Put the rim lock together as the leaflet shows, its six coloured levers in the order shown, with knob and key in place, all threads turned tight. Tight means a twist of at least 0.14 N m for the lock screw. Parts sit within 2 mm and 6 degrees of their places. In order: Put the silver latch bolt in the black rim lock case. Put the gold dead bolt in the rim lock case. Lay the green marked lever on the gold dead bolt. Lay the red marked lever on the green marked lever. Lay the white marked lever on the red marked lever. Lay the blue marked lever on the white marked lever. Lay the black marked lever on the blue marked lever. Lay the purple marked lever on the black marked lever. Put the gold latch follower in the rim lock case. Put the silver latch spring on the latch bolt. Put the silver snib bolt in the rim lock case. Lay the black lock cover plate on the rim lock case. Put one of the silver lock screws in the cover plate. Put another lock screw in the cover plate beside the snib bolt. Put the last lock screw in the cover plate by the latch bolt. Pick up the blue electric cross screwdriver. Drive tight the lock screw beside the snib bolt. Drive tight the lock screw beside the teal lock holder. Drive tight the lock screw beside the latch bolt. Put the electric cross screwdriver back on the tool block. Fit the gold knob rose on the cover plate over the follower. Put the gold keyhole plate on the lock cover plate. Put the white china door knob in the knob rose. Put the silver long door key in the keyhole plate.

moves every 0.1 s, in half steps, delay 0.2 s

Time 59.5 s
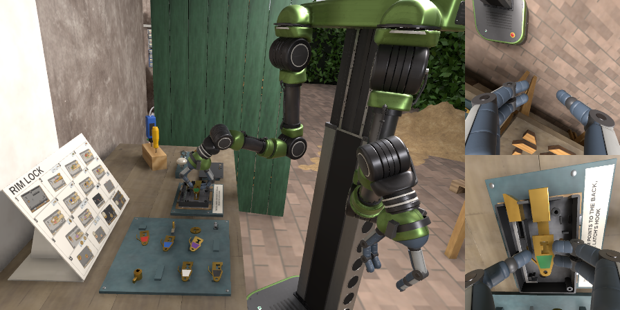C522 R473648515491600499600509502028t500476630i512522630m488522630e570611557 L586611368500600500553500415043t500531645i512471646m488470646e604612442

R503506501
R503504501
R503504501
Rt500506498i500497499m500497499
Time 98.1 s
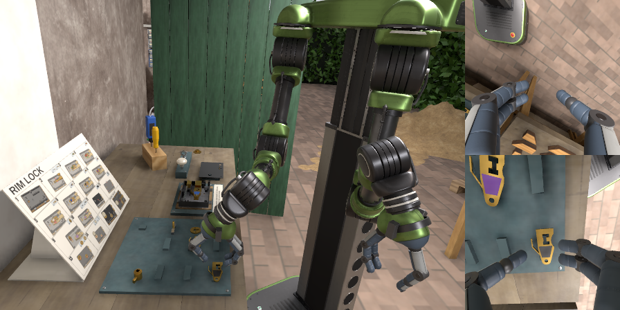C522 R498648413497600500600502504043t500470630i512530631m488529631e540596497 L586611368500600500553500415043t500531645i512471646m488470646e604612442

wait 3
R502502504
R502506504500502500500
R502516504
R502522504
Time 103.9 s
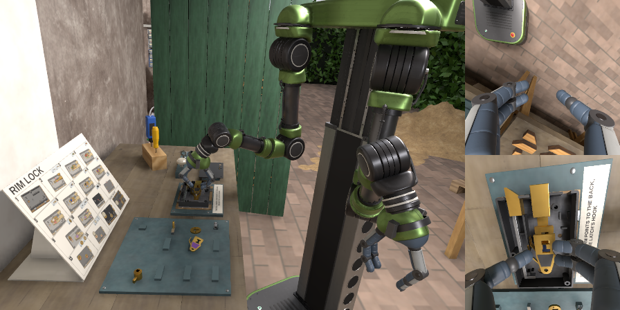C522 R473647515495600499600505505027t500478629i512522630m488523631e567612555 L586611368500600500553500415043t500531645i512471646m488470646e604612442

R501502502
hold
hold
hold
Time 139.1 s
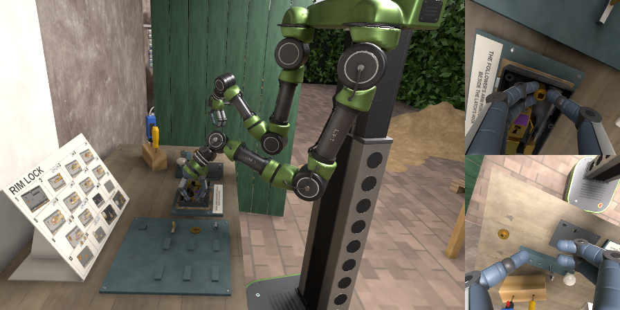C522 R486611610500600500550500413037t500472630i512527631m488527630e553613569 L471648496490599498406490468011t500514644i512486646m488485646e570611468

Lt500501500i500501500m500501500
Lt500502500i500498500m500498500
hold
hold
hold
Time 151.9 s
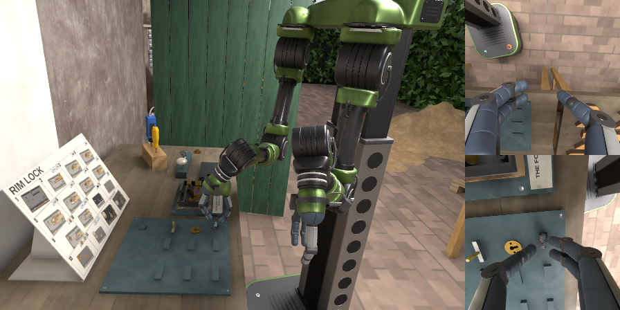C522 R495646463500600500600500504018t500482646i512517646m488517646e549609540 L546611384500600500499500400045t500532645i512469646m488470647e585613453

R501524504
R500514503
hold
hold
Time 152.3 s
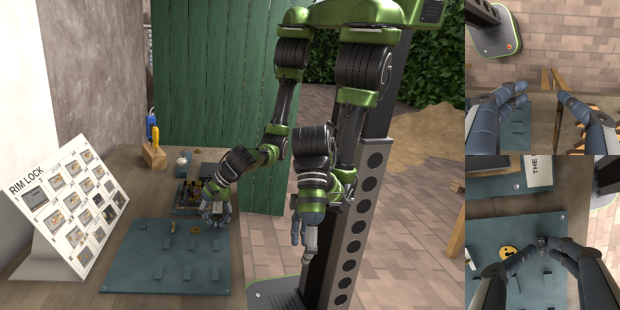C522 R495651463500600500600500503018t500482646i512517646m488517646e549609541 L546611384500600500499500400045t500532645i512469646m488470647e585613453

hold
Rt500505500i500495500m500495500
hold
Rt500505500i500495500
Rt500505500i500499500m500495500
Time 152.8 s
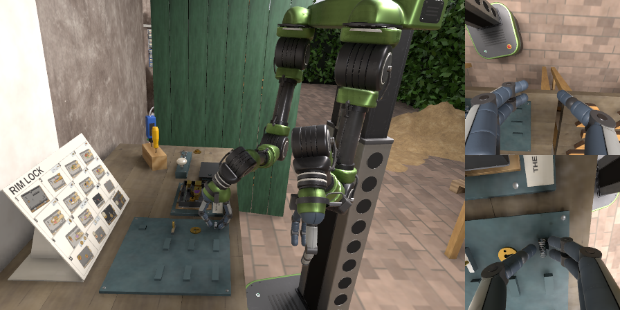C522 R495651463500600500600500503015t500484646i512515647m488515647e549609541 L546611384500600500499500400045t500532645i512469646m488470647e585613453

Rt500505500i500501500m500495500
R501500501t500501500m500495500
Rt500503499i500496499m500498499
Rt500504498i500493498m500497498
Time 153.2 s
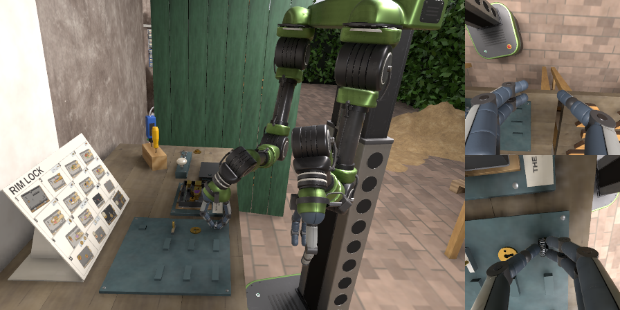C522 R495651463500600500600500503008t500488646i512515647m488512647e549609541 L546611384500600500499500400045t500532645i512469646m488470647e585613453

hold
Rt500505498m500496499
Rm500496499
hold
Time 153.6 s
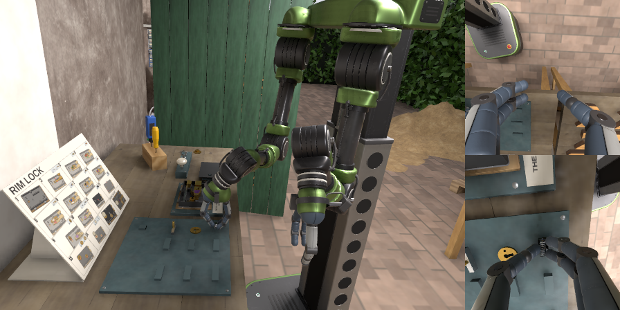C522 R495651463500600500600500503007t500488646i512513647m488512647e549609541 L546611384500600500499500400045t500532645i512469646m488470647e585613453

hold
R500494503
R500488503
R501478501
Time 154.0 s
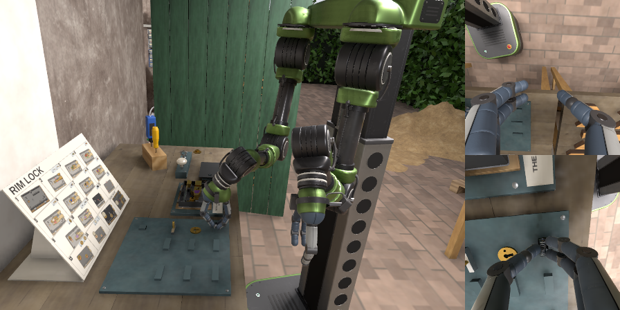C522 R495651463500600500600500503007t500488646i512513647m488512647e549609541 L546611384500600500499500400045t500532645i512469646m488470647e585613453

R503470503
R503464503
R500460506
R492464518
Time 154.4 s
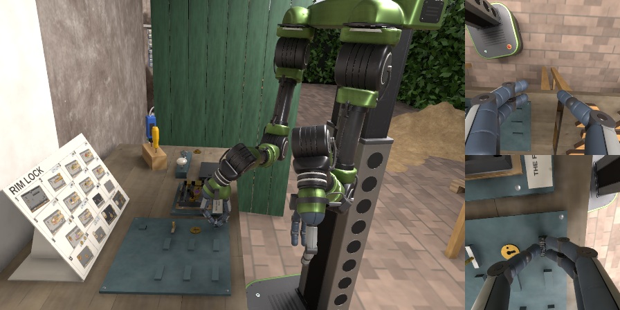C522 R495647463500600500600500503007t500488646i512513647m488512647e549609540 L546611384500600500499500400045t500532645i512469646m488470647e585613453

R483470537
R469482566
R456488591
R447494608
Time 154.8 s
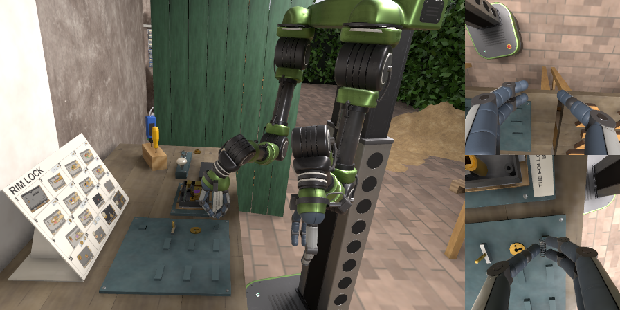C522 R492642468500600500600500503007t500488646i512513647m488512647e548609543 L546611384500600501499501400045t500532645i512469646m488470647e585613453

R445496615
R444498616
R444498616 L501498501
R442498618
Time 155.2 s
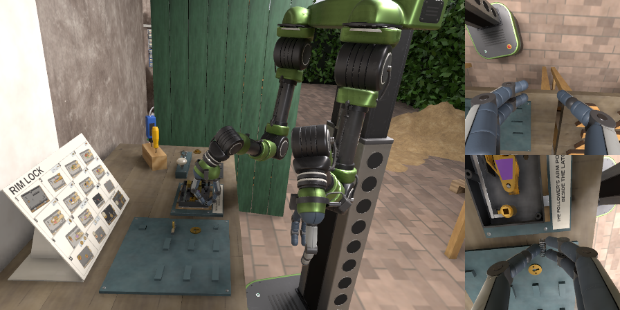C522 R483641487500600500600500503007t500488646i512513647m488512647e550612553 L546611384500600500499500400045t500532645i512469646m488470647e585613453

R444498616
R444498616
R447498614
R451504601
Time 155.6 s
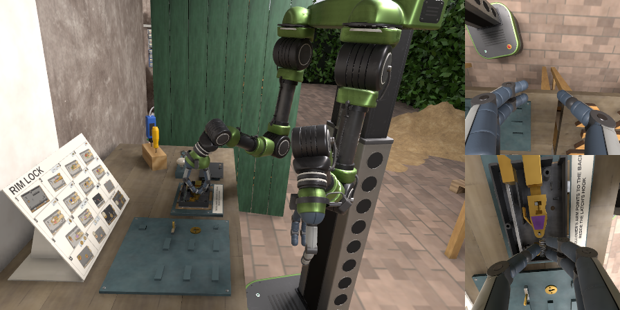C522 R473641507501600500600499503007t500488646i512513647m488512647e553613560 L546611384500600501499501400045t500532645i512469646m488470647e585613453

R461510582
R475514553
R486514529
Ri500496499m500495498
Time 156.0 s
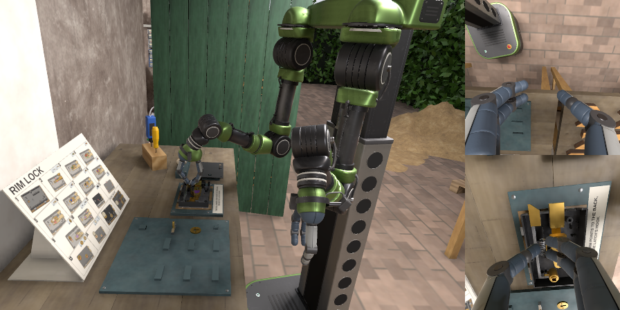C522 R465642522501600500600500503007t500488646i512513647m488512647e554613562 L546611384500600500499500400045t500532645i512469646m488470647e585613453

R500504506
hold
hold
hold
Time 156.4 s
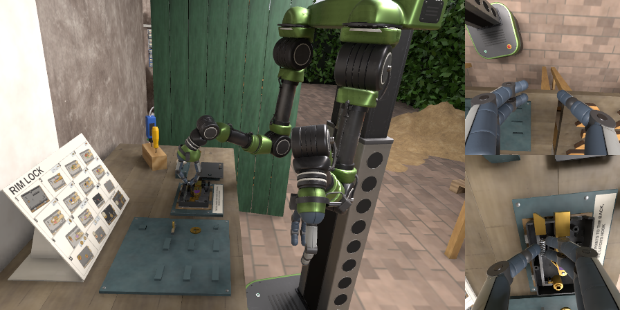C522 R464643523500600500600500503007t500488646i512513647m488511647e555613563 L546611384500600500499500400045t500532645i512469646m488470647e585613453

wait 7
R501500501500496500500
R501502501499492501500
R504504502497490500500
R504506502497490500500
R503506503
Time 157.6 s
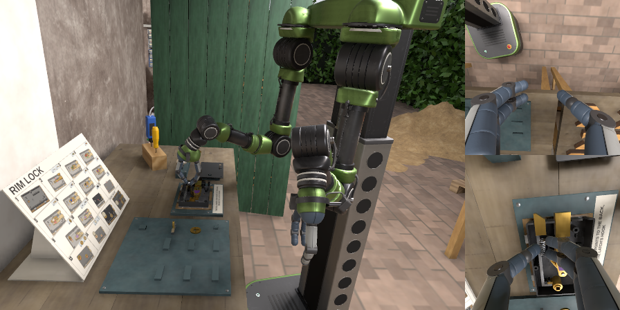C522 R464644523500600500600500506007t500488646i512513647m488511647e555613563 L546611384500600500499500400045t500532645i512469646m488470647e585613453

R501506501
R501504501500498500500
hold
hold
